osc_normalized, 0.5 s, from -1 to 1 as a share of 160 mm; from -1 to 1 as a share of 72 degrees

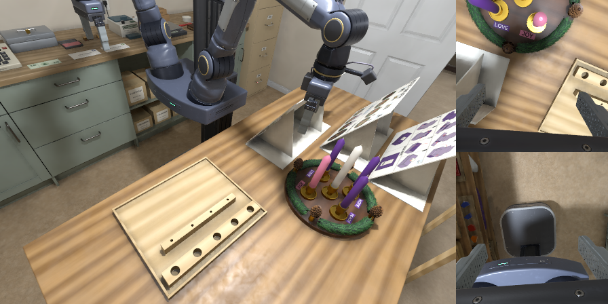R 372 -58 336, 0 0 -100, 0 -100 0, 110. L 124 633 294, 0 1 -100, 97 25 1, 110. Base. Camera 667 812 643, -55 -46 -69, -70 71 9

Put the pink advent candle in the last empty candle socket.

[0.000, -0.001, 0.000, 0.000, 0.000, 0.000, -1.00, 0.031, -0.169, 0.028, 0.000, 0.000, 0.000, -1.00, 0.000, 0.000, 0.000]
